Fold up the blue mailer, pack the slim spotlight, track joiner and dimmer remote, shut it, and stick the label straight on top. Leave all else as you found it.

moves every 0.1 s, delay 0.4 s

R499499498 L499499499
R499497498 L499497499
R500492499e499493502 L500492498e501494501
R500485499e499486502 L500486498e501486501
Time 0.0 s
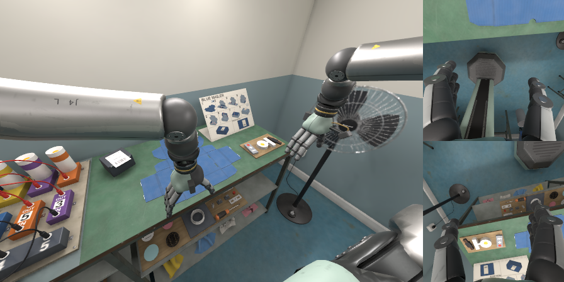C535 R593585361500600500407500462126t500425645i523574647m500574647r477574647e609498288 L482604320500600500592500538126t500576645i523426647m500426647r477426647e420511283 E478535

R499478498e499481502 L499479498e501481501
R499474498e498479501 L499475498e501479499
R499474499e497478501 L500474499e501478499
R500477499e498480502 L499478499e502480500
R500481499e500481503 L499481499e501482501
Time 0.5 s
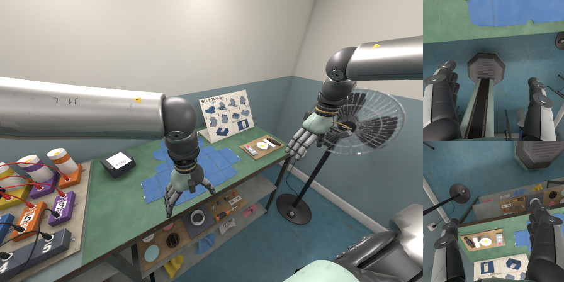C535 R593584361500600500407500462126t500425645i523574647m500574647r477574647e608499288 L482603320500600500592500538126t500576645i523426647m500426647r477426647e420512283 E478535

R499481498e500481503 L500482499e501482502
R499480498e500480502 L500480498e501480501
R500478498e499480502 L499479498e501480500
R500478498e499480502 L499479498e501480500
R499479499e499481503 L499479498e501481501
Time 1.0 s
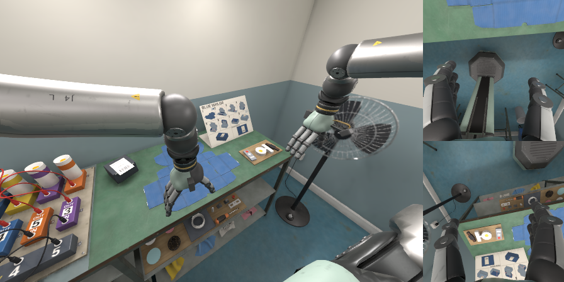C535 R593584361500600500407500462126t500425645i523574647m500574647r477574647e608498287 L482603320501600500592500538126t500576645i523426647m500426647r477426647e420511283 E478535

R499480499e500481503 L499480499e501481501
R499479498e499480502 L500480499e501481501
R500481498e500481502 L500482499e501482502
R500485498e502483504 L499486498e501484503
R499493498 L499493498
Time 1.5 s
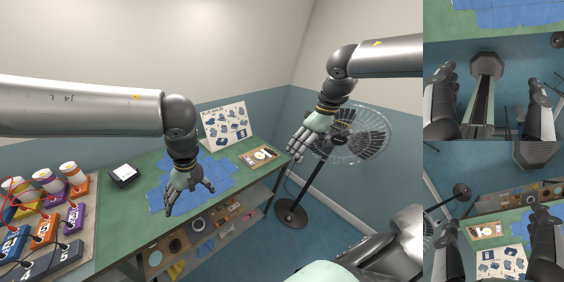C535 R593584361500600500407500462126t500425645i523574647m500574647r477574647e608499288 L482603320500600500592500538126t500576645i523426647m500426647r477426647e420511282 E478535

hold
hold
hold
hold
hold
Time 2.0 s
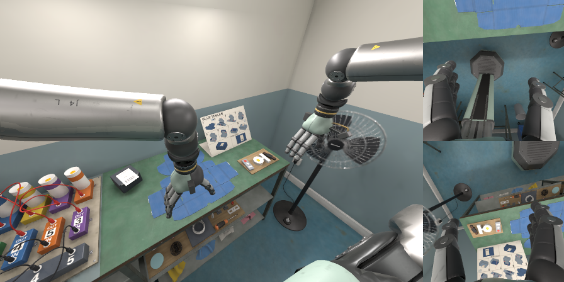C535 R593586361500600500407500462126t500425645i523574647m500574647r477574647e609498288 L482604320500600499592500538126t500576645i523426647m500426647r477426647e420511283 E478535

B501496501
B502488504
B504478508
B507468511
B509459513
B510453515
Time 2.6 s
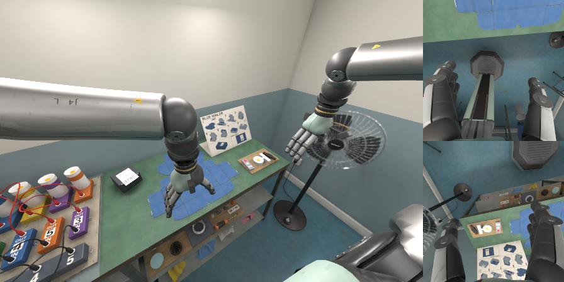C535 R593585361500600500407501462126t500425645i523574647m500574647r477574647e610498289 L482604320501600500592499538126t500576645i523426647m500426647r477426647e421511284 E478535

B510449517
B511445518
B512443519
B512444519
B512446518
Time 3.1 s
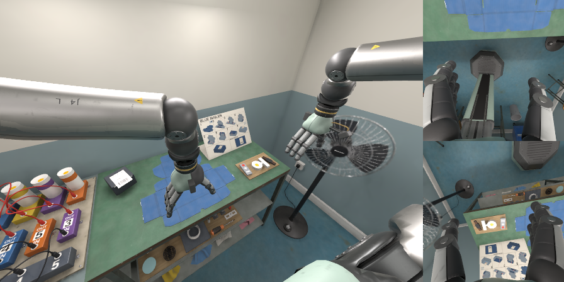C535 R593586361500600500407500462126t500425645i523574647m500574647r477574647e611498290 L482604320500600499592500538126t500576645i523426647m500426647r477426647e422511284 E478535

B511449517
B509456515
R498498497 B507465512
B505473509
B503482506
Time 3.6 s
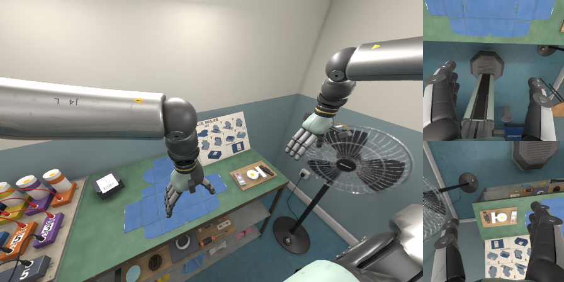C535 R593585361500600500407500462126t500425645i523574647m500574647r477574647e610498290 L482604320500600499592500538126t500576645i523426647m500426647r477426647e421511284 E478535

B502491503
hold
hold
hold
hold
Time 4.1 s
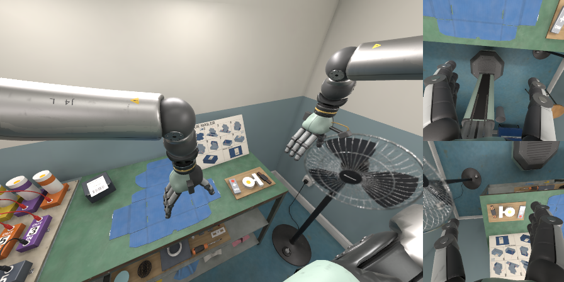C535 R592585361500600500407500462126t500425645i523574647m500574647r477574647e608498287 L481604319500600499592500538126t500576645i523426647m500426647r477426647e418511282 E477535

hold
L501500499
hold
hold
hold
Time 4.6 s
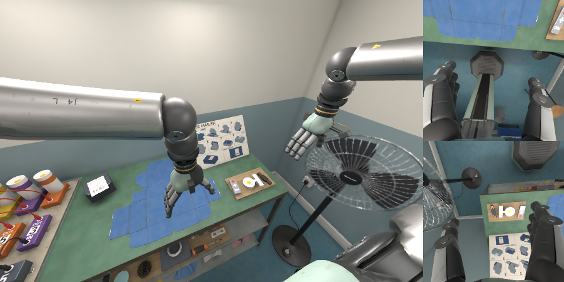C535 R593585361500600500407500462126t500425645i523574647m500574647r477574647e609498288 L482604320500600500592500538126t500576645i523426647m500426647r477426647e420511283 E478535

E501501
E514512
E540534
E568557
E582569
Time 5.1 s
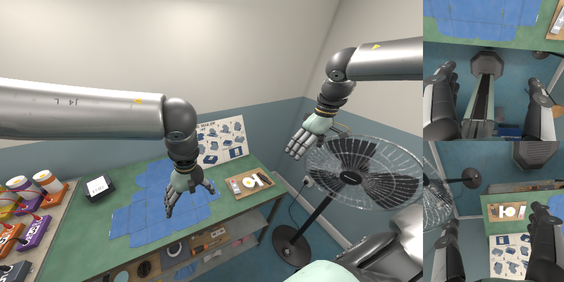C535 R593585361500600500407500462126t500425645i523574647m500574647r477574647e609498288 L482604320500600499592500538126t500576645i523426647m500426647r477426647e420511283 E478535

E573561
E546539
hold
hold
hold
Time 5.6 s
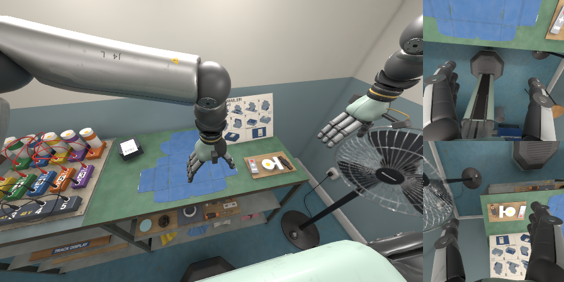C549 R625581333500600500401500489126t500425645i523574647m500574647r477574647e620494259 L507600323500600499599500512126t500576645i523426647m500426647r477426647e437507305 E493549

hold
hold
hold
hold
R500500499501501501500
R501503499502502503500
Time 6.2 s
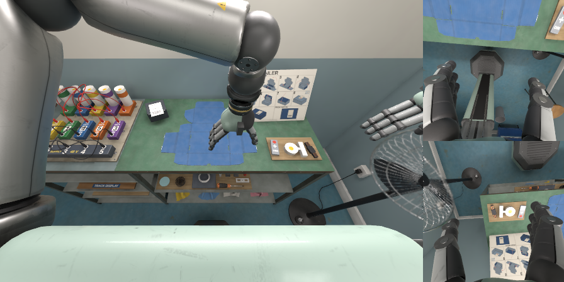C554 R635580320500600500400500500126t500425645i523574647m500574647r477574647e622493246 L517598323500600499600500500126t500576645i523426647m500426647r477426647e445505313 E500554

R502506499503503505500
R503508499504504508500e510512495
R504511499505505511500e513516493
R504516501506506513500e517523491
R503520503507506515500e519529490
R501523505508506518500e521534490
R499526507508507520500e521539492
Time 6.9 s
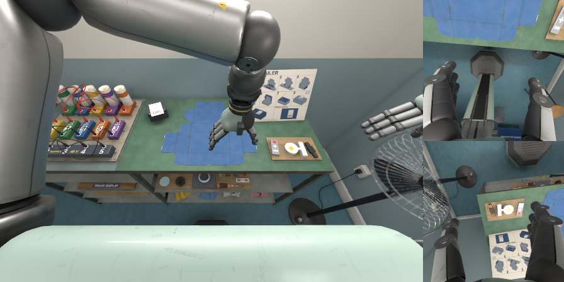C554 R637584320488599506401487506126t500425645i523574647m500574647r477574647e627498242 L517598323500600499600500500126t500576645i523426647m500426647r477426647e445505313 E500554

R495530510509506521500e520543495
R490533514509505521500e519549498
R484533518508504522500
R478534521508502522500
R471534525508501522500
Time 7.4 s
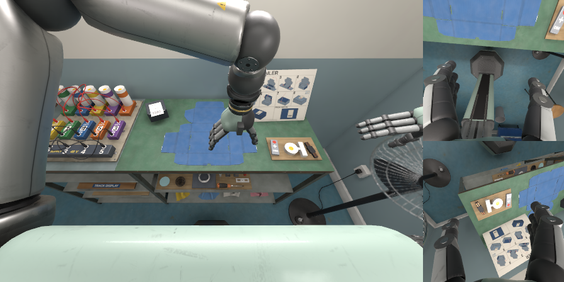C554 R637598325457587523413453513126t500425645i523574647m500574647r477574647e638517237 L517598323500600499600500500126t500576645i523426647m500426647r477426647e445505313 E500554

R465533528508499521500
R459530530507497520500
R453526532507495518500e497551533
R448521532506494516500e493543536
R442516534507492515500e489538542
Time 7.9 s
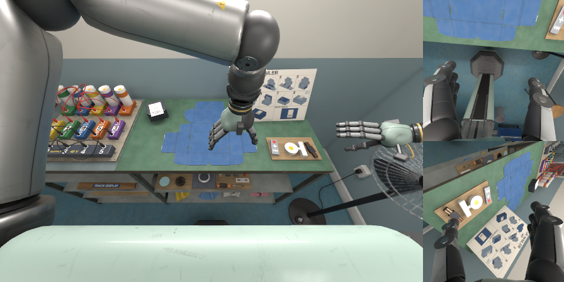C554 R625614336429562535437423508126t500425645i523574647m500574647r477574647e644544243 L517598324500600499600500500126t500576645i523426647m500426647r477426647e445505313 E500554

R442513531506491513500e486533544
R446507527505490510500e482523542
R446504523505490508500e482518541
R451500520505490506500e481513538
R456498516505490505500e481509536
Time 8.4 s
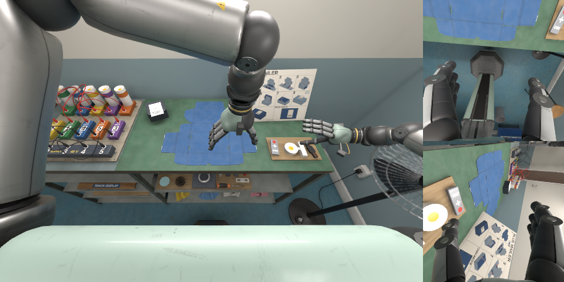C554 R599626354410532530464407492126t500425645i523574647m500574647r477574647e639567262 L517599323500600499600500500126t500576645i523426647m500426647r477426647e445505313 E500554

R459496514505491503500e481506533
R465496512504492502500e482503529
R471496509503493501500e484501524
R477496506503494501500e486500519
R484495503502496501500
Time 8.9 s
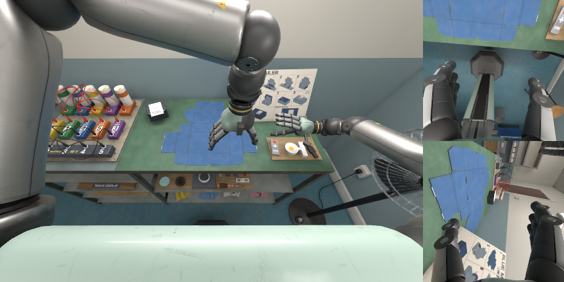C554 R572627365403518514480405478126t500425645i523574647m500574647r477574647e630573281 L517598323500600499600500500126t500576645i523426647m500426647r477426647e445505313 E500554

R490497501501498500500
hold
hold
hold
hold
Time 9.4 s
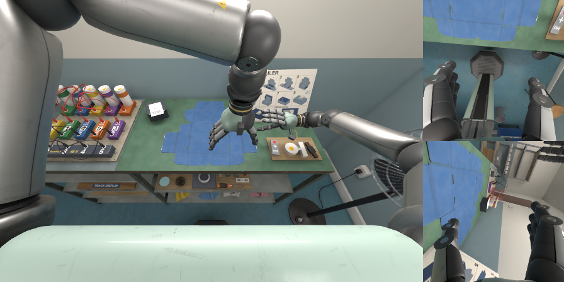C554 R560626369401515504485405471126t500425645i523574647m500574647r477574647e625573289 L517598323500600499600500500126t500576645i523426647m500426647r477426647e446505313 E500554

hold
R498498498
R497498497
R498498498
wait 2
R498502499500500498500t500501500i500499500m500499500r500499500 L492508507500493500500
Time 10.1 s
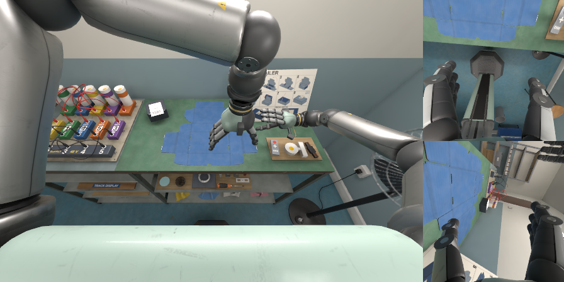C554 R559626369401515503485406471126t500425645i523574647m500574647r477574647e625573289 L517598323500600499600500500126t500576645i523426647m500426647r477426647e445505313 E500554

R498506500500499497500t500504500i500496500m500496500r500496500 L485516514500485500500
R497507501501499497500t500508500i500492500m500492500r500492500 L482519518500482500500
R496507501501499497500t500510500i500490500m500490500r500490500 L482519518500482500500
R498507500500500496500t500510500i500490500m500490500r500490500 L483519517501482500500
R498507499500500496500t500508499i500490499m500490499r500490499 L483519517501482500500
R498506499501500497500t500507499i500490499m500490499r500490499 L484518516500482500500
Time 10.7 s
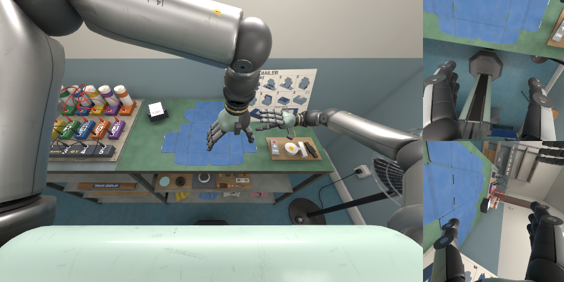C554 R559628370402518503482406471125t500427645i523571647m500571647r477571647e624572291 L513603327500600499599500515126t500576645i523426647m500426647r477426647e442510316 E500554

R497507500501499497500t500506500i500489500m500489500r500489500 L483518516500483500500
R497507501500499496500t500507500i500489500m500489500r500489500 L483519518501482500500
R497507501500500496500t500507500i500489500m500489500r500489500 L482520518501482500500
R498507500501500497500t500509500i500489500m500489500r500489500 L483519517500482500500
R498507499501499497500t500509500i500488500m500488500r500488500 L484518517500483499500
